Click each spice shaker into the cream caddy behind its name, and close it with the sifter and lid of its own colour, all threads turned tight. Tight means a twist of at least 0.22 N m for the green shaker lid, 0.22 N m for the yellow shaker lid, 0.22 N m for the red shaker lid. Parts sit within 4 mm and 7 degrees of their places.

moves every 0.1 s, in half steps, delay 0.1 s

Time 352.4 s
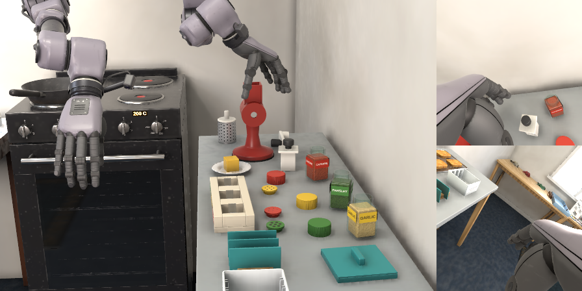C517 R438590513500600500504500400096t515488623i526605624m505606625r484606622l460602603e397518606 L524574603507599488415500448096t515512623i526395624m505394625r484394622l460398603e482539675

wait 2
Lr501511501l500502501
Lr504542494l505524507
Lr505563467l511553495
Lr503550447l512560467
Lr501522457l507538454
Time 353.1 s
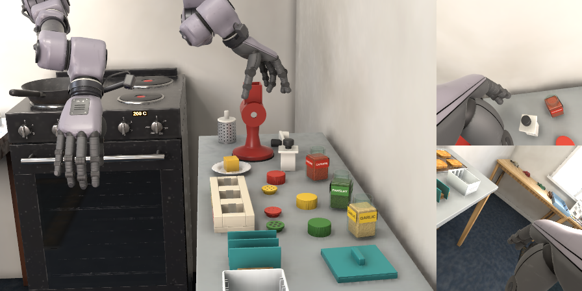C517 R438590513500600500504500400096t515488623i526605624m505606625r484606622l460602603e397518606 L524574603507599488415500448096t515512623i526395624m505394625r489450602l469440606e482539675

Lr500504479l501510466
Lr500501493l499498485
Lr500500495l500499494
L509506498499502498500l500500496
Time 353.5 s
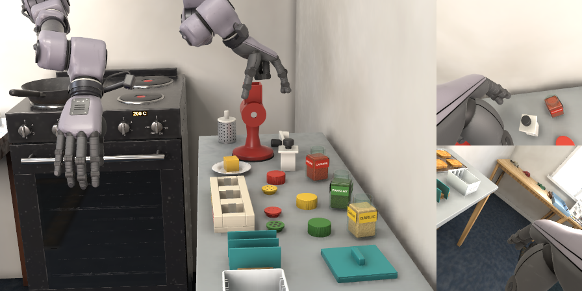C517 R438590513500600500504500400096t515488623i526605624m505606625r484606622l460602603e397518606 L524574603507599488415500448096t515512623i526395624m505394625r489461568l473462562e482539675

L523518494497504500500t500492502i500504501m500504500
L544532487496508498500t500498501i500501501m500502500
L560542482495512497500t500497501i500504501m500504500
L569550483492514496500t500496500i499506500m500506500
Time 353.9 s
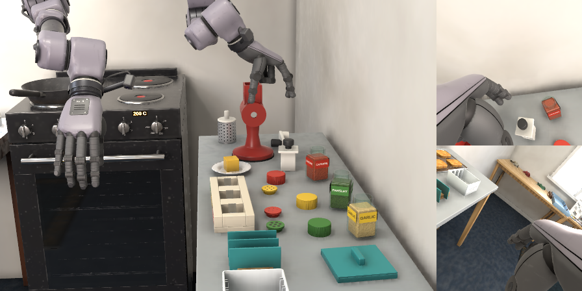C517 R438590513500600500504500400096t515488623i526605624m505606625r484606622l460602603e397518606 L530578601508599486413500451096t515508624i526396625m505396625r489460566l473462559e491538676

L573552482491514495500t500492500i499509500m500509500
L570552482491514495500t500490500i499507499m500511500
L567550481492514496500t500490500i499507499m500511500
L554544484493512498500t500494500i499509500m500510500
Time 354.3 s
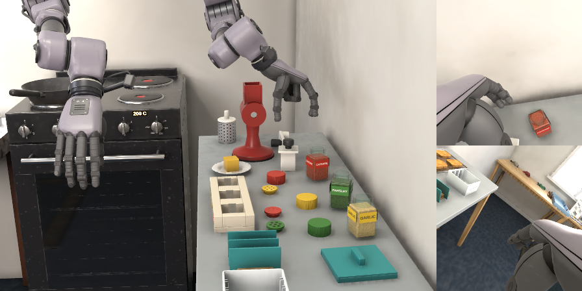C517 R438590513500600500504500400096t515488623i526605624m505606625r484606622l460602603e397518606 L545589597509597479408500461077t515499624i525407626m505407625r489460566l473462559e503535677

L535538487496508498500t500495500i500505500m500505500
L515526490t500496500i500504500m500503500
Lt500492500i500503500m500503500r500500499l500500499
L500502500499500498500t500484499i499508500m500508499r500500497l500500497
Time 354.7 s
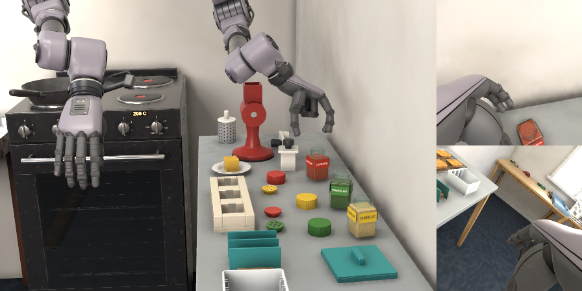C517 R438590513500600500504500400096t515488623i526605624m505606625r484606622l460602603e397518606 L552596594509597476406500465063t515492625i524415625m505415625r489460566l473462559e505535676

Lt500499500i500501500m500501500r500500501l500500501
Lt500503500i500500499m500499500r500500501l500500501
L503512497i500498500l500500502
L505532493t500501500i500501500m500501500
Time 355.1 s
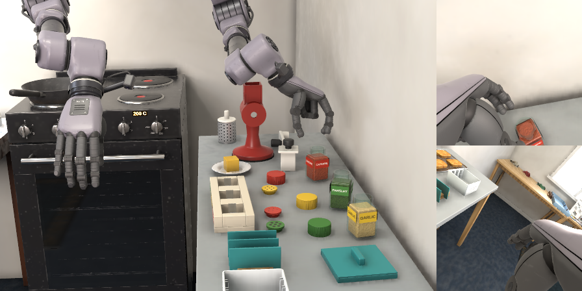C517 R438590513500600500504500400096t515488623i526605624m505606625r484606622l460602603e397518606 L552596594509597476406500465055t515488624i524418625m505417625r489460566l473462559e505535675

L507548489m500501500
L507556486i500501500
L507554489
L505544491
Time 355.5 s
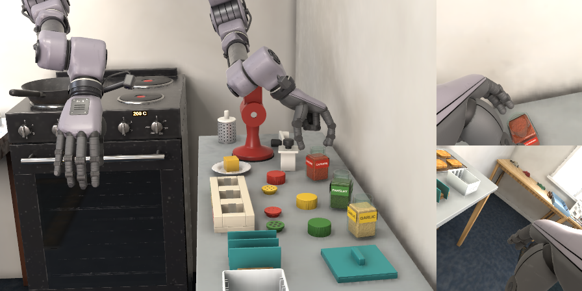C517 R438590513500600500504500400096t515488623i526605624m505606625r484606622l460602603e397518606 L553607592509597476406500465055t515488624i524418625m505418625r489460566l473462560e502537669

L504530492t500496500i500504500m500504500
L502516496t500495500i500505500m500505500
L500506497i500505500m500505500
Lt500496500i500505500m500505500
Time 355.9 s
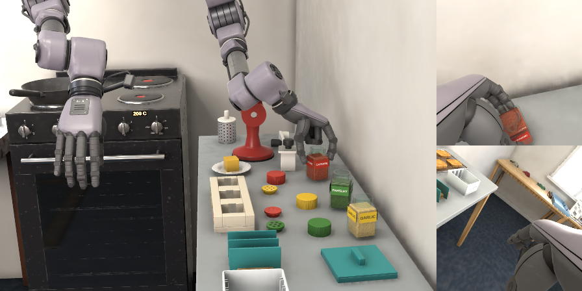C517 R438590513500600500504500400096t515488623i526605624m505606625r484606622l460602603e397518606 L554612591509597476406500465047t515485624i523422625m505422625r489460566l473462560e501537666

L500502500t500496500i500505500m500505500
Lt500496500i500505500m500505500
Lt500499500i500501500m500501500
Lt501484497i500506499m500506498r500499499l500500498
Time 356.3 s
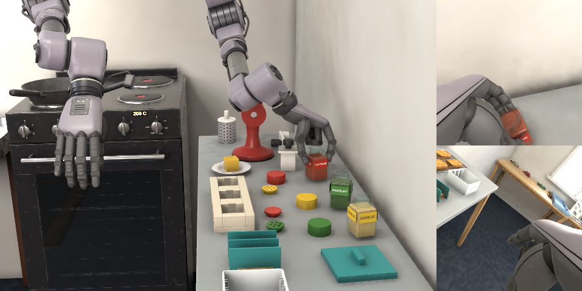C517 R438590513500600500504500400096t515488623i526605624m505606625r484606622l460602603e397518606 L554612591509597476406500465041t515483625i523426625m505426625r489460566l473462560e501537666

Lt502470492i499513497m500512496r500500497
L496488495500506500500t503462487i499518495m500517494l500500497
L490468488500512500500r500500497
L474460465500528500500t504463487i498520495m500520494r500500497l500500498
L455466439500550500500m500520493l500500498
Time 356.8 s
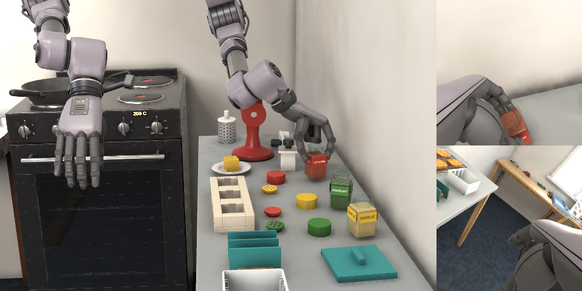C517 R438590513500600500504500400096t515488623i526605624m505606625r484606622l460602603e397518606 L552608589508597475404500471038t514479624i523427625m505426625r489460562l473462556e501537668

L440476423498566501500t505463487r500500497l500500498
L435478417498572501500
L435480414500572500500r500499497l500499498
L434480412500572500500
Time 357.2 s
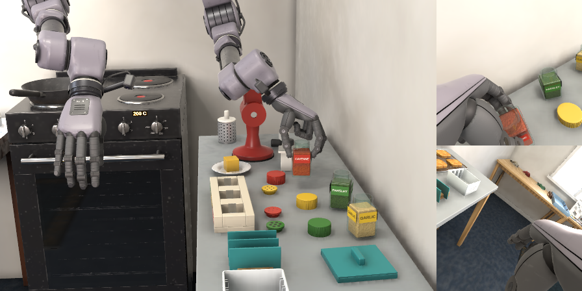C517 R438590513500600500504500400096t515488623i526605624m505606625r484606622l460602603e397518606 L540603574496597475401500516038t514480624i523427625m505427625r489460559l473462554e497538666

L434478412498572501500
L435478414498572501500m500519493r500499499l500499498
L436478413498572501500
L434478409498572501500
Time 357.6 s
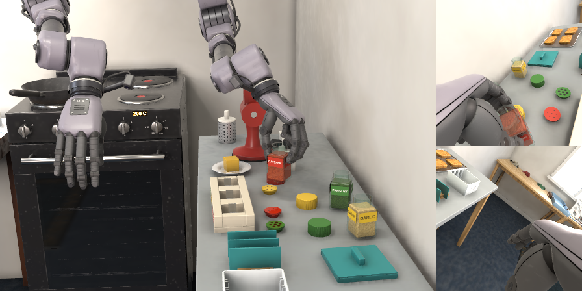C517 R438590513500600500504500400096t515488623i526605624m505606625r484606622l460602603e397518606 L526599556484597480422500562038t514480624i523427625m505427625r488459557l472461552e495539658

L432478411498572501500r500499499l500499499
L429478410498574501500
L432484411500572503500
L437494417501568502500
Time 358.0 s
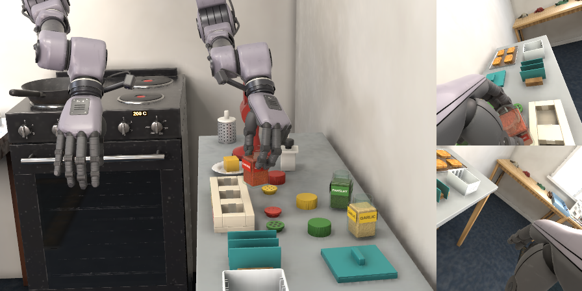C517 R438590513500600500504500400096t515488623i526605624m505606625r484606622l460602603e397518606 L512596538477597490463500593038t514480624i523427625m505427625r488457556l472460551e494537641

L450510435500552500500
L471528464498528501500
L490534490500510503500
L499518498
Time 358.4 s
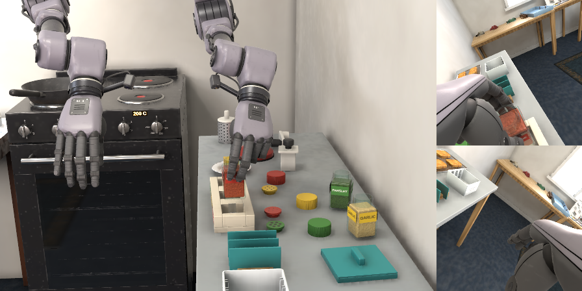C517 R438590513500600500504500400096t515488623i526605624m505606625r484606622l460602603e397518606 L503599528474597498493500600038t514480624i523427625m505427625r488457556l472460551e493533628

L502502499500500500500t506462487
hold
L500500500
L500506500500504500500
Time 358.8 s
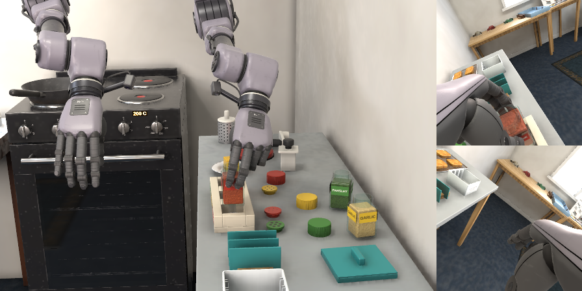C517 R438591513500600500504500400096t515488623i526605624m505606625r484606622l460602603e397518606 L503600528474597498493500600038t516480624i523427625m505427625r488457556l472460551e493533628

L502514496501508502500
L505522496501508502500
L503530497
L501534502500502500500
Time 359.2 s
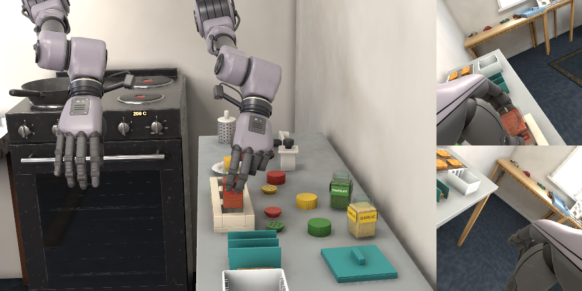C517 R438590513500600500504500400096t515488623i526605624m505606625r484606622l460602603e397518606 L503604527473596500498499600038t516480624i523427625m505428625r488457556l472460551e494531624

L503538503
L498532501
L498526504
L499524508t502461486m500517494
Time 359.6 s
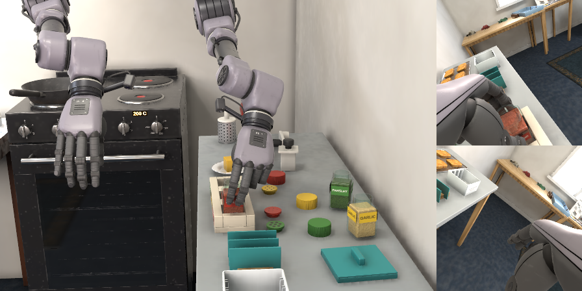C517 R439590513500600500504500400096t515488623i526605624m505606625r484606622l460602603e397518606 L503610527473596500498500600037t518481625i523428625m505429625r488457556l472460551e494529621

L499522508
hold
hold
hold
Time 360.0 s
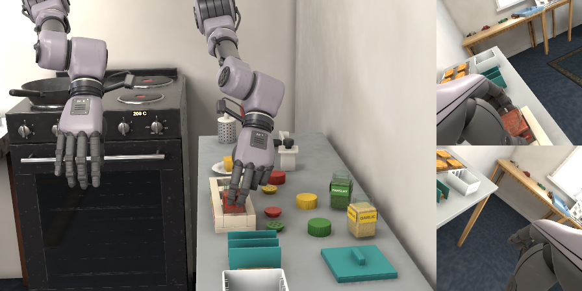C517 R439590513500600500504500400096t515488623i526605624m505606625r484606622l460602603e397518606 L504610527473596499498500600037t518482625i523429625m505430624r488457556l472460551e494529621

L495510509t500469491i499514497m500512496
L495500507t500489498i500505499m500504499
L494498505t500501500i500501500m500501500
L495500504i500501500m500501500
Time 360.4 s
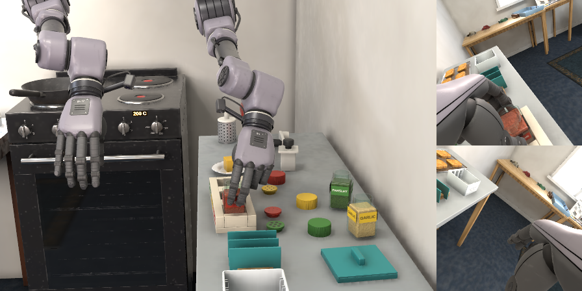C517 R438590513500600500504500400096t515488623i526605624m505606625r484606622l460602603e397518606 L504609527474596500498500600040t518482625i523427625m505428625r488457556l472460551e494530621

Lt501501500i500501500m500500499
Lt501501500i500500499
Lt501503500i500498500m500498500
Lt499506500i501494500m500494500r500501503l500501502
Lt498505500i501491500m500490501r500502506l500501504
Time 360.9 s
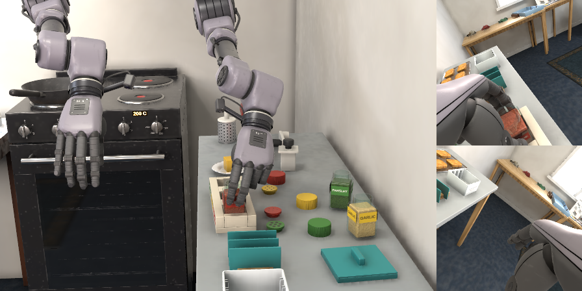C517 R438590513500600500504500400096t515488623i526605624m505606625r484606622l460602603e397518606 L503609527474596500498500600047t518486625i523423625m505424625r488458556l472460551e494530622

Lt497502500m500492501r500503507l500501504
L500496500i500498500m500498501r500501506l500501505
L503476500m500501500r500500504l500501504
L506454501t499500500m500501500l500501504
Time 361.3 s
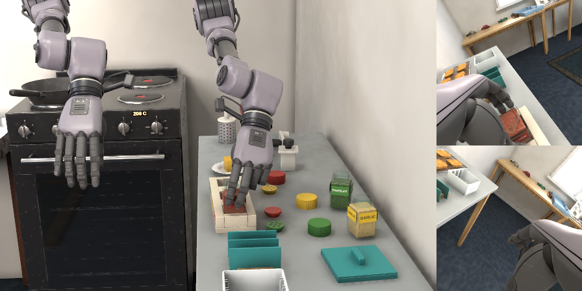C517 R438590513500600500504500400096t515488623i526605624m505606625r484606622l460602603e397518606 L503608528473596500498499600055t516488625i524418625m505418626r489460564l473462557e494530623

L507430499m500499500
L504414499t500502500i500498500m500498500r500500501
L503422500m500497500
L501444502i500498500m500498500
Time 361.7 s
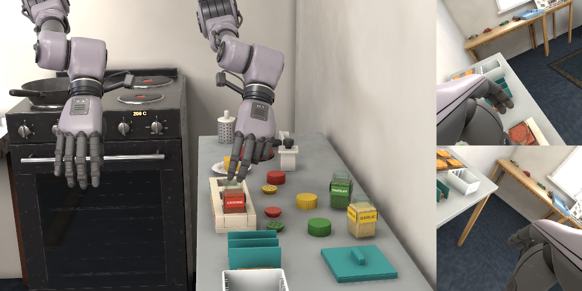C517 R438590513500600500504500400096t515488623i526605624m505606625r484606622l460602603e397518606 L504592528474597500498500600058t515490625i524417625m505417625r489460566l473462559e496533629

L500472500
hold
L500500500
hold
B501500500
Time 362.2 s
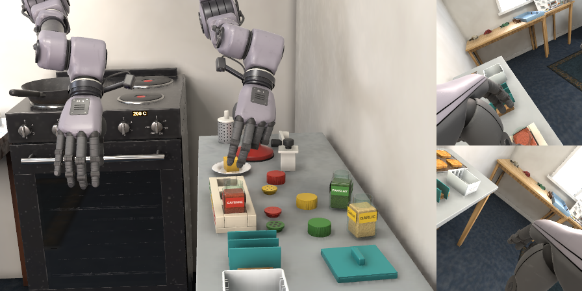C517 R438590513500600500504500400096t515488623i526605624m505606625r484606622l460602603e397518606 L504588528474596500498499600059t515490625i524416625m505416625r489460566l473462559e497533629

B509500500
B524500500
B541500500
B551500500
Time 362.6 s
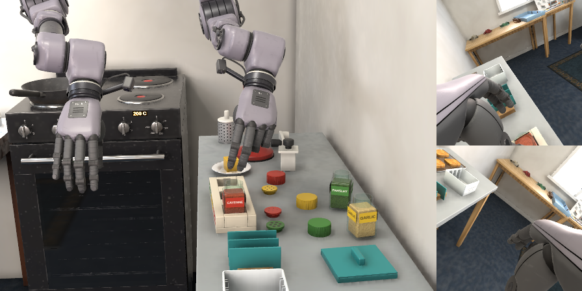C517 R439591505500600500504500400096t515488623i526605624m505606625r484606622l460602603e397518597 L505588519473596500498499600059t515490625i524416625m505416625r489460566l473462559e497533621

B553500500
B546500500
B533500500
B516500500
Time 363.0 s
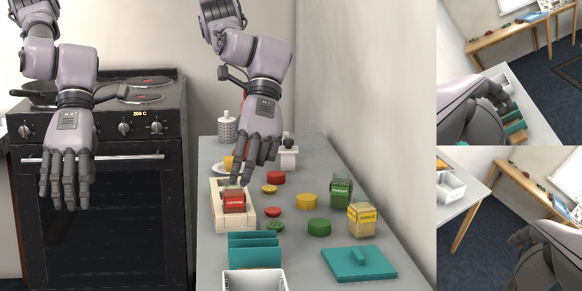C517 R440590485500600500504500400096t515488623i526605624m505606625r484606622l460602603e398518578 L506588499473596500498500600059t515490625i524416625m505416625r489460566l473462559e498533601

hold
hold
hold
hold
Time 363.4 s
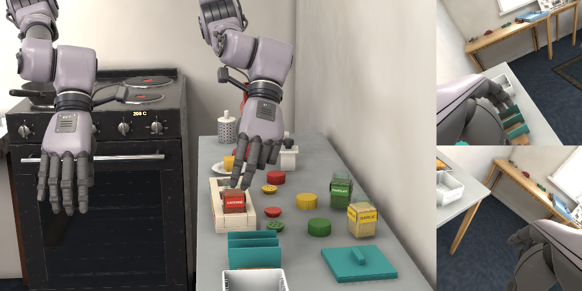C517 R440590485500600500504500400096t515488623i526605624m505606625r484606622l460602603e398518577 L506588499473596500498499600059t515490625i524416625m505416625r489460566l473462559e498533601

hold
hold
L523502507501498494500
L549506512501494486500
L578510519502490477500
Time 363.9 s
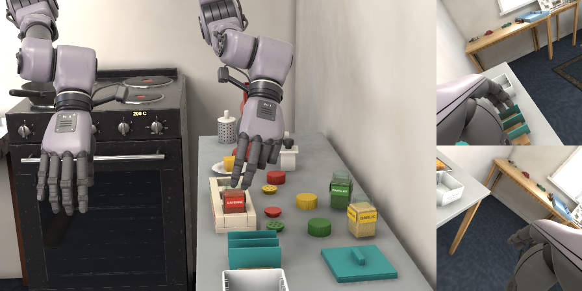C517 R439590485500600500504500400096t515488623i526605624m505606625r484606622l460602603e398518577 L509589500476597500497499600059t515490625i524416625m505416625r489460566l473462559e500533602

L593512522503488472500
L604512526503488469500
L601512526504486471500
L601514526504486471500
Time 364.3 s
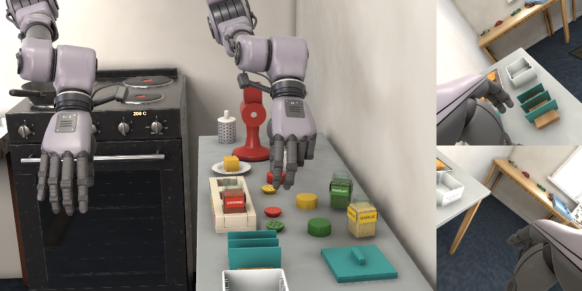C517 R440590485500600500504500400096t515488623i526605624m505606625r484606622l460602603e398518577 L529591505495600501489498599059t515490625i524416625m505416625r489460566l473462559e506532605

L600514524503488469500
L603514525505488468500
L596514522504488471500
L576518518502490477500
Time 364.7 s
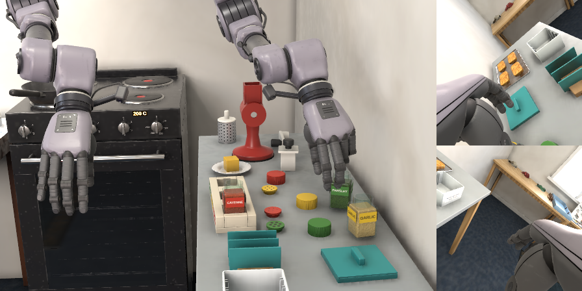C517 R439590485500600500504500400096t515488623i526605624m505606625r484606622l460602603e398518577 L551594510516599505479499598059t515490625i524416625m505416625r489460566l473462559e510530605

L550522514500494484500
L523518507
hold
hold
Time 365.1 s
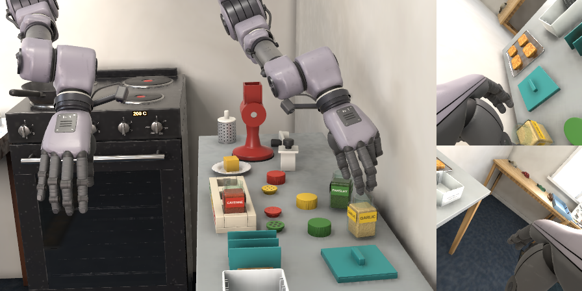C517 R439590485500600500504500400096t515488623i526605624m505606625r484606622l460602603e398518577 L560597512525597506475500597059t515490625i524416625m505416625r489460566l473462559e511530604

hold
L503520503502498499500t500499500i500501500m500501500
L508540504t500496500i500502500m500502500
L511552504t500499500
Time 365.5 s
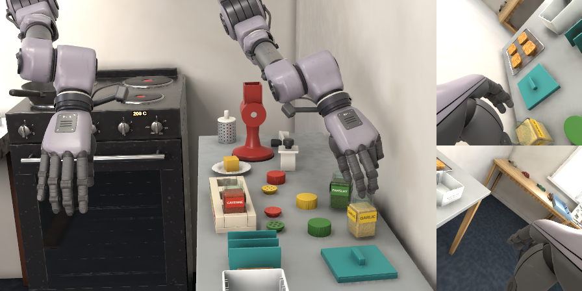C517 R439590485500600500504500400096t515488623i526605624m505606625r484606622l460602603e398518577 L561601513525597507474500597057t515489625i524417625m505416625r489460566l473462559e510529602

L513552503t500497500i500502500m500502500
L511546504t499500500i500501500m500501500
L510538502t500499500i500502500m500502500
L507524502t500496500i500505500m500505500
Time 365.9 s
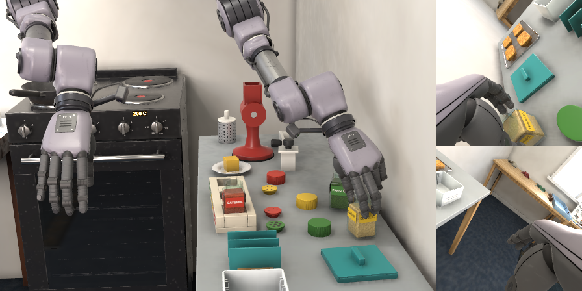C517 R439590485500600500504500400096t515488623i526605624m505606625r484606622l460602603e398518577 L564611513525597507475500597054t515487625i524419625m505418625r489460566l473462559e509526594

L503510500m500505500
L501504502t500496500i500505500m500505500
L501504502t500496500i500505500m500505500
Lt500496500i500505500m500505500
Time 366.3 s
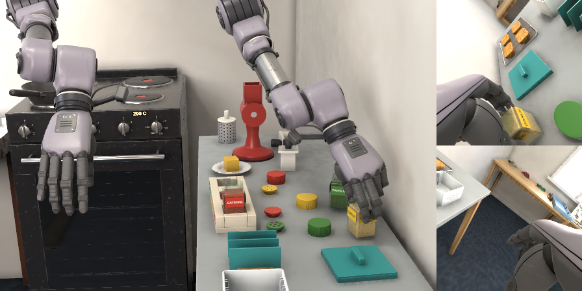C517 R440590485500600500504500400096t515488623i526605624m505606625r484606622l460602603e398518577 L564613513525596507475500597043t515483625i523425625m505425626r489460566l473462559e509525592

Lt500496500i500505500m500505500
Lt500493499i500502500m500503499
Lt502478495i499509498m500509497r500500498l500500498
Lt503464489i499515496m500515494r500500497
Lt504462486i499518495m500517493l500500497
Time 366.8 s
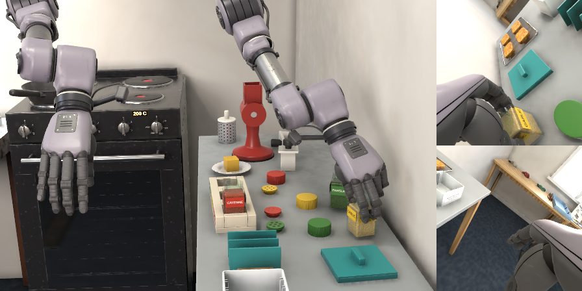C517 R440590485500600500504500400096t515488623i526605624m505606625r484606622l460602603e398518577 L564613514525596507475500597039t515481624i523427625m505427625r489460565l473462558e509525592

L496488501502502499500t504461486i498520495m500520493r500500497
L488468504502508499500r500500497l500500498
L471458518500524500500l500500498
L443458534501548502500t504462486r500500497l500500498
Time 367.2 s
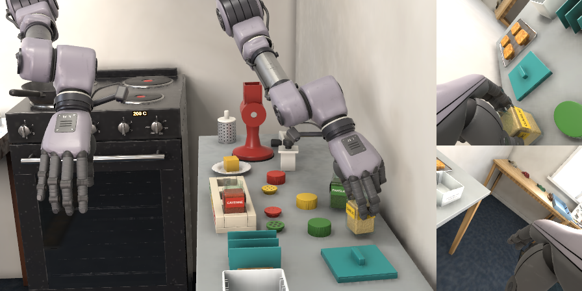C517 R439590485500600500504500400096t515488623i526605624m505606625r484606622l460602603e398518577 L562609514526596506479499598038t515480624i523427625m505427625r489460561l473462556e510529602

L419466546501564502500
L408466549500572503500i498521494r500499497l500499498
L408468552500574503500
L411468549500574503500
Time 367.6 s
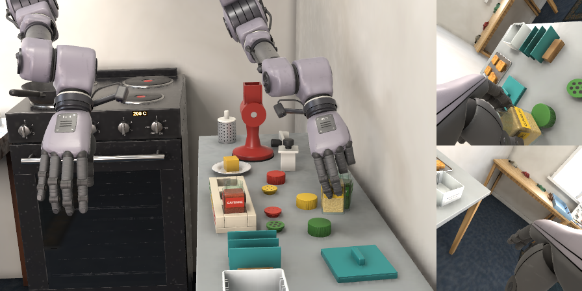C517 R439590485500600500504500400096t515488623i526605624m505606625r484606622l460602603e398518577 L546601523526596495523499597038t514480624i523427625m505427625r488459558l473461553e515533624

L411468549500574503500r500499499l500499498
L411468549501574502500
L411468549501576502500
L410468548503574503500
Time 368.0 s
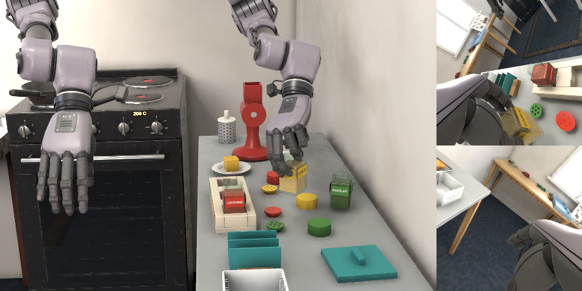C517 R440590485500600500504500400096t515488623i526605624m505606625r484606622l460602603e398518577 L527595533521596483569498573038t514480624i523427625m505427625r488458557l472460551e520530635

L413470548501574504500
L413476548501574504500
L423500542501566502500
L438532532501552502500
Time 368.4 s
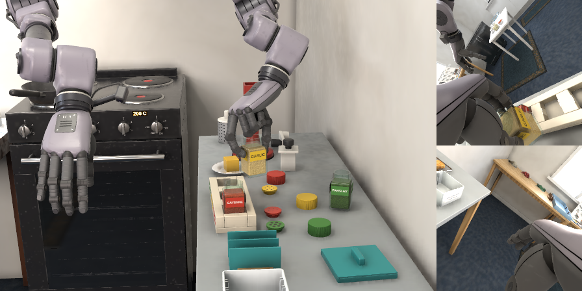C517 R440590485500600500504500400096t515488623i526605624m505606625r484606622l460602603e398518577 L509589543508597475596499529038t514480624i523427625m505427625r488458557l472460551e519531637

L460554520501534502500
L482556510501516502500
L496540501
L500520500t506462486r500499499l500499500
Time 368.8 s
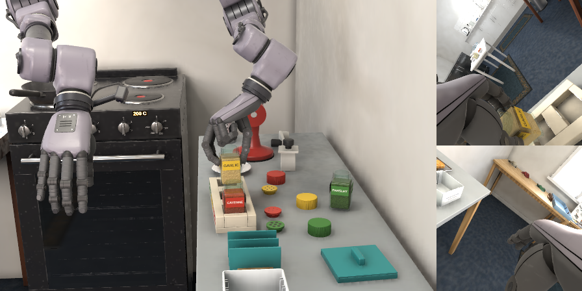C517 R439590485500600500504500400096t515488623i526605624m505606625r484606622l460602603e398518577 L502600547503597475600499508038t514480624i523427625m505427625r488458557l472460551e511534634

hold
hold
L501506502501500502500
L503516500
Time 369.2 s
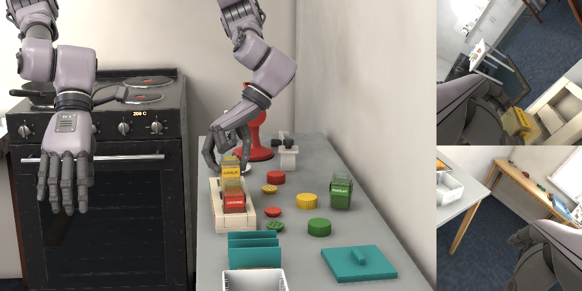C517 R440590485500600500504500400096t515488623i526605624m505606625r484606622l460602603e398518577 L502601547503597475600500508037t516480624i523427625m505427625r488457556l472459551e511534634

L503526500500500503500
L500530500
L500534500
L500532500
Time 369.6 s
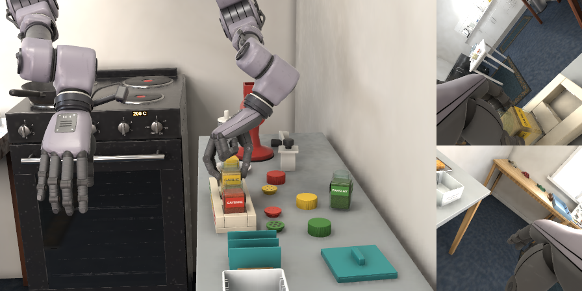C517 R440590485500600500504500400096t515488623i526605624m505606625r484606622l460602603e398518577 L502607547501597475600501508037t516480624i523427625m505427625r488457556l472459551e509535632

L500530503
L499524506
L499522508t503462486
hold
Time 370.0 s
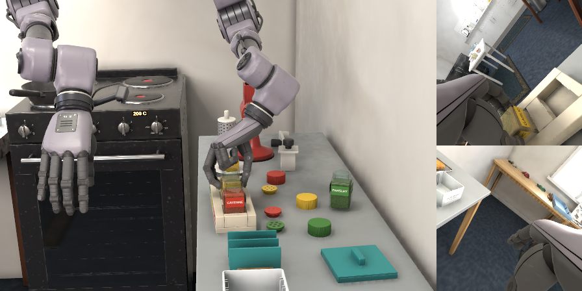C517 R440590485500600500504500400096t515488623i526605624m505606625r484606622l460602603e398518577 L502610547501597474600501508037t516480624i523427625m505427625r488457556l472459551e508535631

L499520506
hold
L499518506t503471491i499515496m500515495
L500508503t501490498i500505499m500505499
L501498502t500500501i500499500m500500501
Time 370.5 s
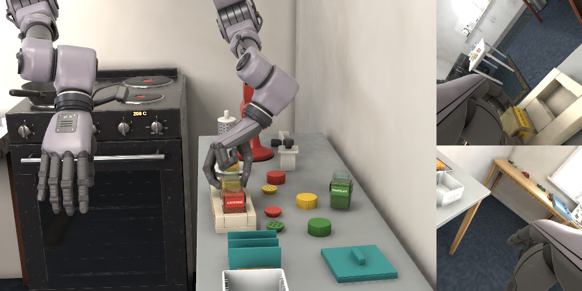C517 R440590484500600500504500400096t515488623i526605624m505606625r484606622l460602603e398518577 L502610547501597474600501509038t515481624i523427625m505427625r488457556l472459551e508536631

L501496502t500500501m500499500
Lt500500499i500499500
Lt500500499m500499499
Lt500502499i500498500m500498500
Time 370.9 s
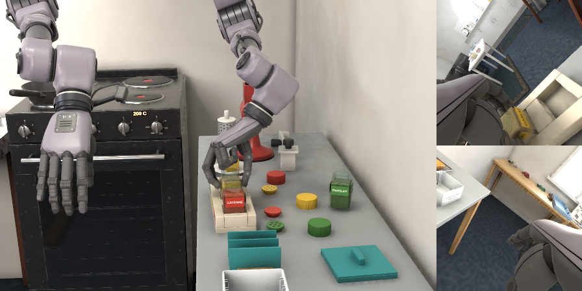C517 R439590485500600500504500400096t515488623i526605624m505606625r484606622l460602603e398518577 L502610547501597475600501508042t515482624i523425625m505425625r488457556l472459551e509535631

Lt500507500i501494500m500494500r500501503l500501502
Li501492500m500493500r500502506l501502505
Lt500504500i500495500m500495500r500503507l501502506
Li500499500m500499500r500502506l500502505
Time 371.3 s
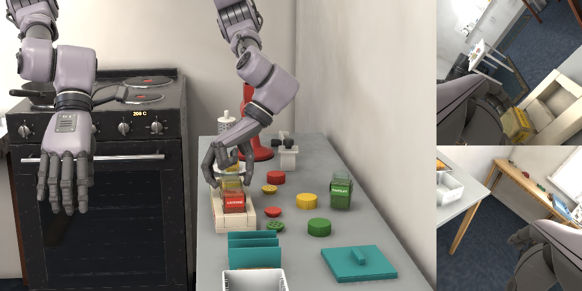C517 R439590485500600500504500400096t515488623i526605624m505606625r484606622l460602603e398518577 L502610547501597475600501508055t515488624i524418625m505418625r489459561l473461555e509535631

L500484500t500499500r500501504l500501504
L500456503i500501500r500500503
L507428505500496500500
L515408506500490500500
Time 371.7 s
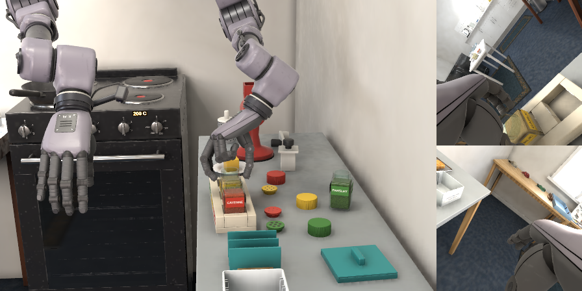C517 R439590485500600500504500400096t515488623i526605624m505606625r484606622l460602603e398518577 L502602547501597475600501509054t515488624i524418625m505419625r489460566l473462559e512534635

L542420504500474500500t500501500m500499500
L578462504502452499500t500500501
L606494504502434499500t500501500i500499500
R500500500 L613508503500428500500i500499500
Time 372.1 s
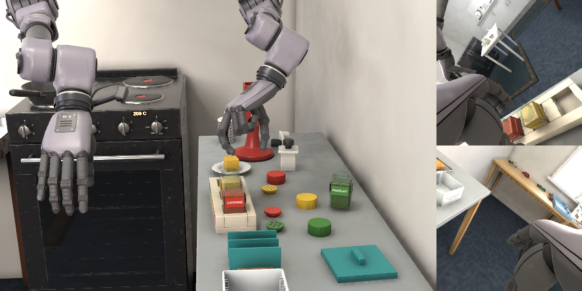C517 R440590485500600500504500400096t515488623i526605624m505606625r484606622l460602603e398518577 L516591548510597477592500539055t515488624i524418625m505418625r489460566l473462559e527525644

L615512502497428500500t500502500i500498500m500499500
L619512501499426498500t500500501i500500501m500499500
L619512501499426498500t500502500i500499500m500498500
L614512500499428496500t500501500i500499500
